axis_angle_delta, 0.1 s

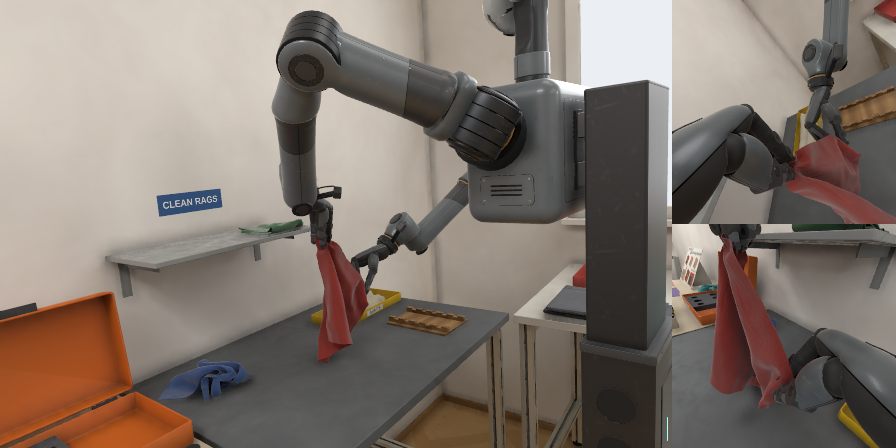R 507 16 161, -28 49 -82, 81 58 7, 0, tips 16 41 124, 24 51 125, 6 53 127, -13 48 121. L 515 141 315, 14 -15 -98, -47 86 -20, 0, tips 15 -39 124, 24 -51 125, 6 -49 125, -13 -48 121. Base. Camera -297 927 502, 69 -71 -13, -72 -69 -8

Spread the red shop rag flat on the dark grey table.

right position: 0.8 -1.0 1.3; rotation: -0.44 -0.45 -0.78 4.8; thumb: 0.5 3.5 -1.7; index: -0.2 -1.9 -0.9; middle: 0.0 -1.4 -0.7; ring: 0.0 0.0 0.0
left position: 0.4 0.4 -0.2; rotation: -0.04 0.15 0.99 7.0; thumb: 0.7 -3.1 -1.5; index: -0.2 2.0 -0.9; middle: 0.0 1.0 -0.6; ring: -0.1 -0.1 0.0
base: 0.0 0.0 0.0
